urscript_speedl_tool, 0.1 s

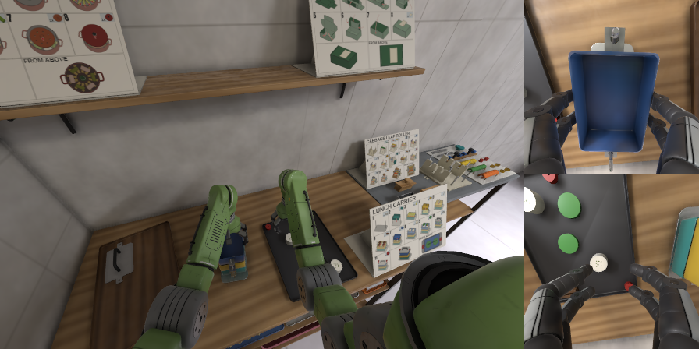R 100 690 481, 0 100 0, -99 -1 -16, 51, tips 19 -34 147, 18 33 147, -18 34 146, -18 -34 146. L -126 702 421, -1 100 0, -98 -1 -18, 94, tips 18 56 148, 18 -54 147, -18 -54 147, -18 56 147. Base. Camera 1689, 0 65 76, 100 0 0

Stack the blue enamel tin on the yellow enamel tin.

speedl(in_tool([-0.014, -0.040, 0.084, 0.00, 0.00, 0.00]), a=5) # right
rq_move(151) # right
set_thumb([0.000, 0.000, 0.000]) # right
set_index([0.000, 0.000, 0.000]) # right
set_middle([0.000, 0.000, 0.000]) # right
set_ring([0.000, 0.000, 0.000]) # right
speedl(in_tool([0.000, 0.000, 0.000, 0.00, 0.00, 0.00]), a=5) # left
rq_move(70) # left
set_thumb([0.000, 0.060, 0.000]) # left
set_index([0.000, -0.101, 0.000]) # left
set_middle([0.000, -0.101, 0.000]) # left
set_ring([0.000, 0.111, 0.000]) # left
set_base([0.000, 0.000, 0.00])
